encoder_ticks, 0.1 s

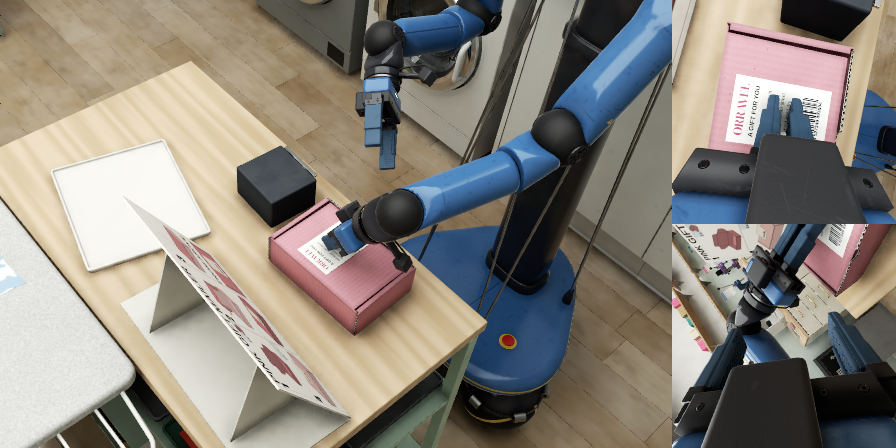R joints -4 -10 121 47 -60 62, 498 -43 1081, 63 68 -38, -49 -3 -87, 94. L joints -11 32 59 34 -82 -77, 615 -20 947, 4 -58 -82, -100 -6 0, 12. Torso joints 787. Base. Camera 1276 626 2072, -46 -45 -76, -75 66 7
2000,1930,3427,2580,1361,2759,94,1918,2407,2722,2439,1114,1167,12,787,0,0,2048

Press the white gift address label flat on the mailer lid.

2000,1931,3426,2580,1361,2759,94,1917,2404,2738,2436,1102,1177,13,786,0,0,2048
